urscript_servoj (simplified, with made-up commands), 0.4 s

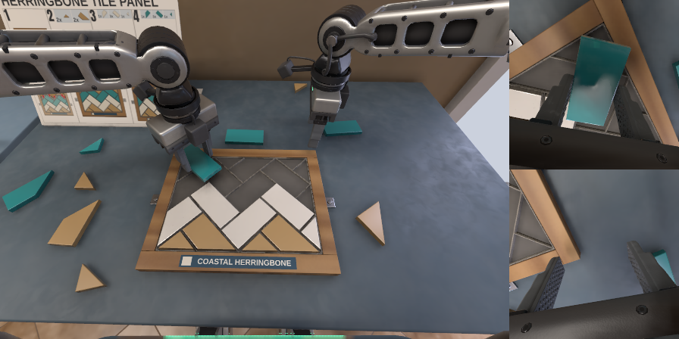R joints 101 30 -111 87 -79 75 -27, 494 -139 59, 0 0 -100, 99 -16 0, 72. L joints 92 37 -98 109 89 -83 -62, 409 122 59, 1 0 -100, 72 -69 1, 47. Torso joints 360. Base. Head 0 53. Camera 114 0 405, 61 0 -80, 0 -100 0
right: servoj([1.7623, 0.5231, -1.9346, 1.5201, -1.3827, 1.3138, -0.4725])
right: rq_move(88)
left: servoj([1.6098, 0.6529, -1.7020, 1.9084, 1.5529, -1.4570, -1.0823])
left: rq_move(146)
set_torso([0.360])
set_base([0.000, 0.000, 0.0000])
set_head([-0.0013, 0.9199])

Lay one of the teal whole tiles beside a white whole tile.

right: servoj([1.6923, 0.5543, -1.9095, 1.2124, -1.3778, 1.3491, -1.0260])
left: servoj([1.5798, 0.5387, -1.6956, 1.9153, 1.5311, -1.4477, -1.0064])
left: rq_move(169)
set_base([0.000, 0.000, 0.0002])
